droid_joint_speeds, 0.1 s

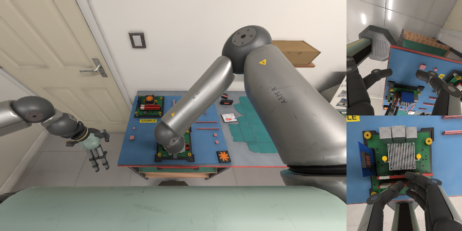R joints 104 -7 -123 126 -67 -20 -52, 358 -11 90, 31 -5 -95, 1 -100 5, 4, tips 0 -10 143, 23 10 145, 0 12 146, -23 10 145. L joints 110 85 -123 136 -71 -3 -31, 335 329 134, 4 -17 -98, 99 17 1, 46, tips 0 33 129, 23 -103 129, 0 -31 131, -23 -102 129. Torso joints 775. Base. Head 0 54. Camera 127 3 691, 58 0 -81, 0 -100 0

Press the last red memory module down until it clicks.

[0.20, 0.08, 0.20, 0.14, -0.09, 0.21, 0.05, 0.87, 0.000, 0.000, 0.000, 0.000, 0.000, 0.000, 0.000, 0.000, 0.000, 0.000, 0.000, 0.000, 0.00, 0.00, 0.00, 0.00, 0.00, 0.00, 0.00, 0.63, 0.000, 0.000, 0.000, 0.000, 0.000, 0.000, 0.000, 0.000, 0.000, 0.000, 0.000, 0.000, 0.000, 0.000, 0.000, 0.00, 0.00, 0.00]
